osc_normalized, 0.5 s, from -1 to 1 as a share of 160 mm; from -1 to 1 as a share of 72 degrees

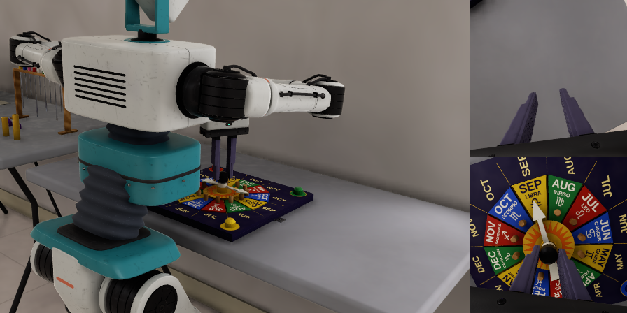R 352 -1 81, 0 1 -100, -91 42 1, 31. L 377 428 113, 0 0 -100, -92 39 1, 40. Base. Camera -773 -906 573, 76 58 -29, 62 -79 4

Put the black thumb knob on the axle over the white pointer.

[0.000, -0.002, 0.000, -0.003, -0.001, -0.685, 1.00, 0.000, 0.000, 0.000, 0.000, 0.000, 0.000, 0.38, 0.000, 0.000, 0.000]
